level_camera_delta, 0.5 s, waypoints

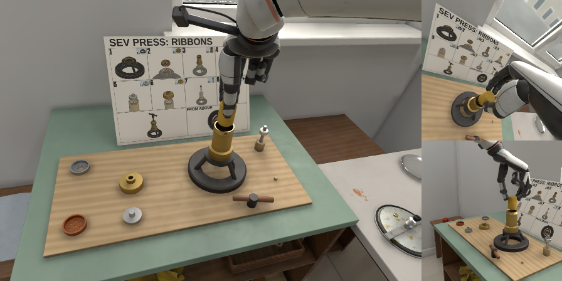R 73 325 510, 1 100 0, 9 0 100, 31, tips 21 38 177, 34 90 178, 9 90 178, -14 61 80, -31 59 72. Camera 559, 7 65 75, 99 -10 0

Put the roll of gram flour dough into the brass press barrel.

R499541500500500500485t501512497i499495498m500493497r500500499l501500500
